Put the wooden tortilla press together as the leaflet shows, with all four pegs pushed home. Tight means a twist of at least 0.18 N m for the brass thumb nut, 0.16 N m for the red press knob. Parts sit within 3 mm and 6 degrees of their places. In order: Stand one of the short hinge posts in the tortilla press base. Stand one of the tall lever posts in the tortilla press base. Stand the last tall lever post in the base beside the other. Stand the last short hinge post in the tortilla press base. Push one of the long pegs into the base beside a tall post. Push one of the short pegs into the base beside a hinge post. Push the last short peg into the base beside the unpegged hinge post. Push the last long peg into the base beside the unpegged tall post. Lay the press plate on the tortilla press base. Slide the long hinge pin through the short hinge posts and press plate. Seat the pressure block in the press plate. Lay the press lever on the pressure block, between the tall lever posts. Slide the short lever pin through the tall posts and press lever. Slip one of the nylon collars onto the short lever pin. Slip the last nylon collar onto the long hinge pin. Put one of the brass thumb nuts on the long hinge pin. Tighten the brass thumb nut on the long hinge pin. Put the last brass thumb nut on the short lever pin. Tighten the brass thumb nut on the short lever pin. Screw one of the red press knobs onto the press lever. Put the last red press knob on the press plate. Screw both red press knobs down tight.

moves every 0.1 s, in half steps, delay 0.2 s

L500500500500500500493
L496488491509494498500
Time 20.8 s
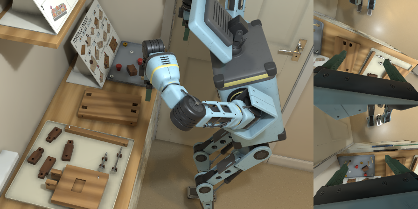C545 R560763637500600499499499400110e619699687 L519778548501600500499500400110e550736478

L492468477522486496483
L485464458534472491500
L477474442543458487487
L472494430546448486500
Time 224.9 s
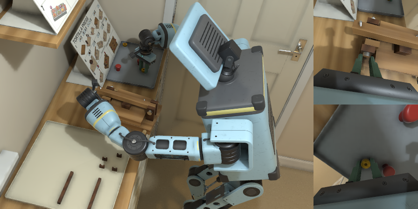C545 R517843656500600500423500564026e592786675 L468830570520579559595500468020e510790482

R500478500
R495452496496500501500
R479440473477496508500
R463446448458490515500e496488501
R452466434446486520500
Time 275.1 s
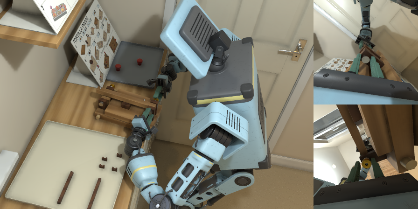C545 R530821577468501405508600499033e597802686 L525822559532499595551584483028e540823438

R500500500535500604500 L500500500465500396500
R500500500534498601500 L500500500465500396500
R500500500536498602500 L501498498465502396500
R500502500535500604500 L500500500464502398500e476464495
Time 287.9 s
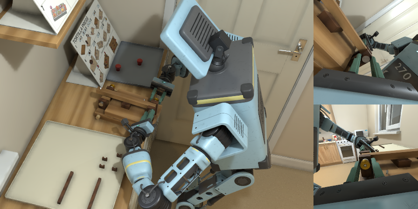C545 R530821577467501406408477532034e605814680 L525822559532499595560423479028e529808434

R498500499532500599500 L500500500466500401500
R500500500527500580500 L498500499473502420500
R500502500518500553488 L500498500482502447481
R500500500504500507500e498496501 L500500500496500493500
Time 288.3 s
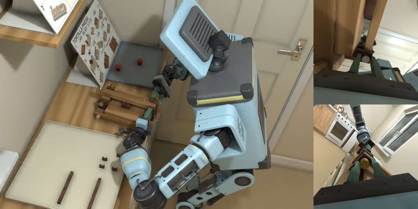C545 R530821577467500406452414516034e610822674 L525822559532499595489401503028e524801435

R500500500488500463500 L500500500512500537500
R500498500475500428500 L500500500525500572500
R500498500468500406500e478466527 L500502500532500594500
R500498500464500398496 L500502500536500602500
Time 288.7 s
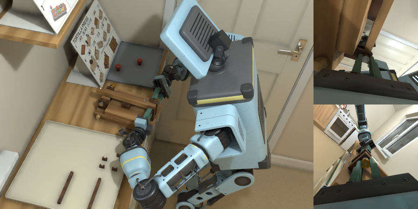C545 R530821577467501406447417518025e611823674 L525822559533499595494400501020e524800435

R500498500465502396500 L499502502535500604500
R500498500465502396500 L499504502535498605500
R500500500504500509500 L500500500496500491500
hold
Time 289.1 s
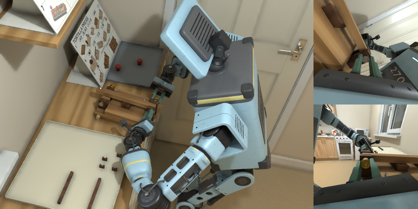C545 R530821576467501406407483532025e606816679 L525821559533500594565427477021e528807435

L500500500
hold
hold
R500500500493500481500
R500500500485500458500
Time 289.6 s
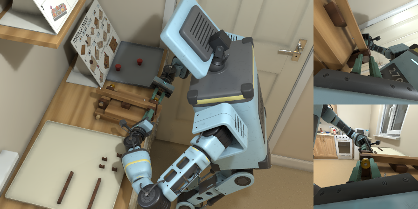C545 R530821576467501406410469531025e607817678 L525821559533500594554418481020e528807434

R500500500478500438500
R500500500472500421500e481474517
R500500500471500413500
R500500500471500413500
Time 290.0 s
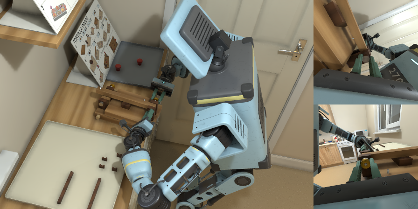C545 R530821576467501406405499533025e605814680 L525821559533500595554418481020e528807434

R500500500471502413500
R500500500472502415500
R500500500477500429500
R500500500484500448500
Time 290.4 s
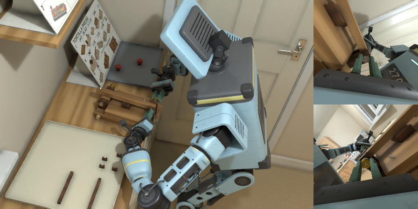C545 R530821576467501406428564526025e601809683 L525821559533500595554418481020e528807434

R500500500491500473500
R500500500496500491500
hold
hold
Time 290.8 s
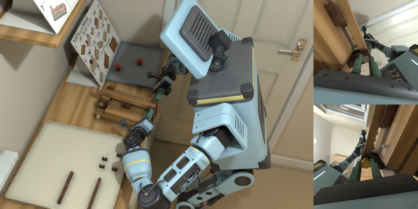C545 R530821576467501405458590515026e599806684 L525821559533500595554418482020e528807434

R498500499496500486500
R500500500490500470500
R500500500484500454500
R500502500481500443500
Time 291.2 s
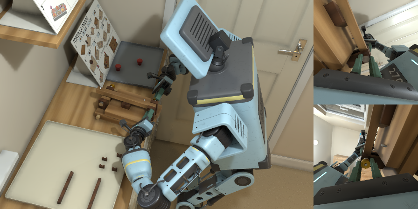C545 R530821576468501405463592514026e599806684 L525821559533500595554418481020e528807434

R499500502483500449500
R499500502489502464500
R500502500495502482500
R500502500498500493500
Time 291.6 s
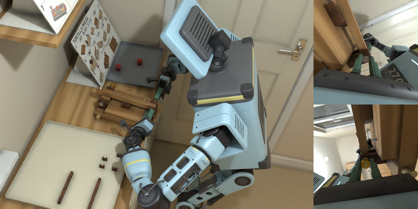C545 R530821576468500405499600501025e597804685 L525821560533500595554418481020e528807434

hold
hold
R500502500497500489500
R500502500493500479500
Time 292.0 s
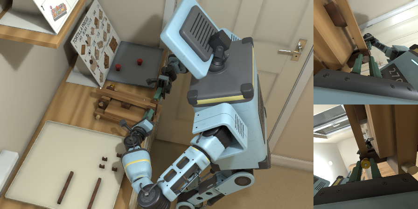C545 R530821576467501406506600498025e597804685 L525821560533500595554418482020e528807434

R500500500494500477500
R500502500493500479500
R500502500496500486500
hold
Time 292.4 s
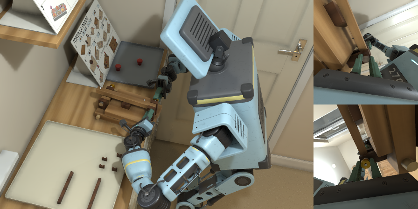C545 R530821576467501406517598495026e597803686 L525821560533500595554418482020e528807434

hold
R500502500501500498510
hold
hold
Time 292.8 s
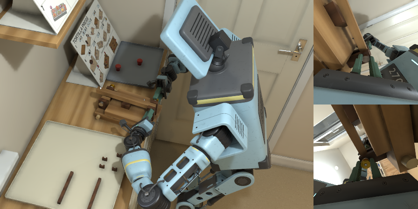C545 R530821576467501405523597493026e597803686 L525821560533500595554418482020e528807434

hold
R500498500
hold
hold
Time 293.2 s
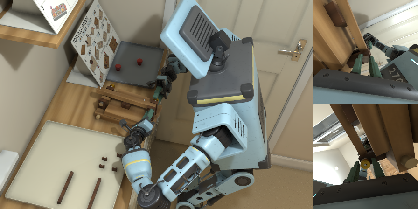C545 R530821576467501406524597493036e596803686 L525821559533500595554418481020e528807434

hold
R500500500506500516500
R500500500512500537500 L500500500502500501513
R500500500518500555500
R500500500524498569500 L498500493500500500515
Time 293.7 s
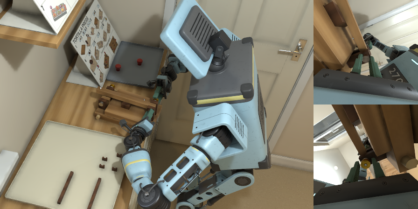C545 R530821577467501406519598495036e597803686 L525821559533500595554418481020e528807434

R500502500527498580500e508512494 L490500468497502503500
R498502499528500585500 L482500447495502511500
R498500499528500585500 L484498460485502529500
R501500498528500583500 L494498486474504547500e472422488
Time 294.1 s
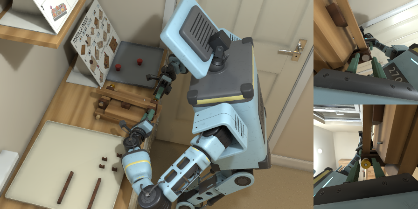C545 R530821577468501405468594512036e599805685 L524821556533501594555418482036e529805432

R502500501526500576500 L499496504468508553500e455408504
R501500502522498569500 L500496508466512555497
R500500500518498553500 L502496507466516553500
R498500499513500535500 L501496504467520551500
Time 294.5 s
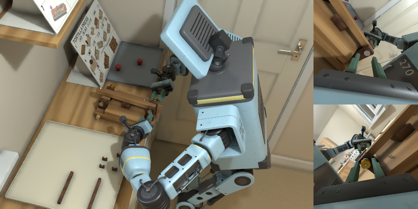C545 R530821576467501406420553528036e602809683 L522821552532527591577437491036e525790429

R500500500505500518500 L499496504465524550500
L497494503465526550500
R500500500 L497492503464530546500
L499492504463532542500
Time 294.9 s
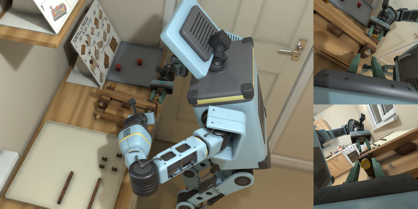C545 R530821576468501405408524532036e604812681 L523820553527560575595469490033e515769437

L497494503467528534500e476434562
L498494501476522524500
L500496500486512513500
hold
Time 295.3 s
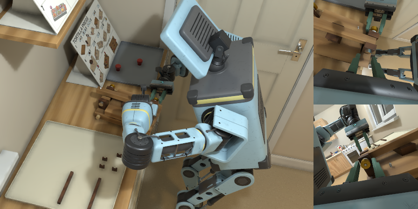C545 R530821576468501405408525532036e604812681 L522819554518584551596496472033e509753451

hold
L507512506500502500500
L511522512
L512528516498500499500
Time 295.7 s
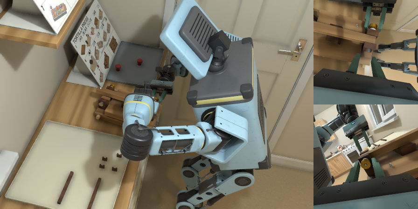C545 R530821576468501405408525532036e603812681 L522818554516588545595499468033e508749454

L512530516498500499500
L508520509e494502521
L501506502
hold
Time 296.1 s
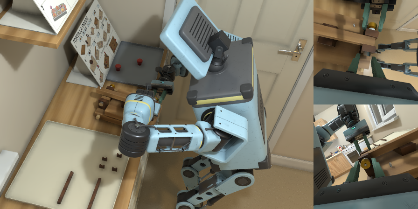C545 R530821576468501405408525532036e603812681 L525824557517588544594499467033e505752459

L500500500500500500497
hold
L500500500500500500469
L500502500
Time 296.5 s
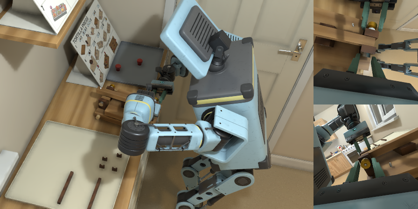C545 R530821576468501405408525532036e604812681 L525825557517588544594499467031e505751460

L502504501
hold
hold
R500500500493500479478
R500500500485500456500
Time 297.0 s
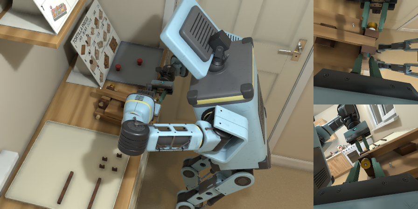C545 R530821576468501405408525532036e604812681 L525825557516588544594499467020e505751460

R500500500477502433500
R499500502473502418500
R499500502475500426500
R499500502482500447500
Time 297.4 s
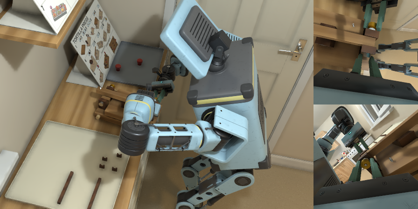C545 R530821576467501405421555528026e602810682 L525825557516588544594499467020e505751460

R499500502491500473500
R499500502496500491500
hold
hold
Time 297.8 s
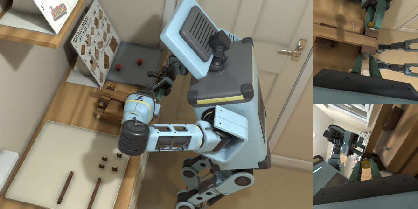C545 R530821576468501405449584518024e600807684 L525825557517588544594499467020e505751460

L500500500
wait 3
R499500502501500498510
hold
R502500507501500498511 L500500500500500500513
R508500517
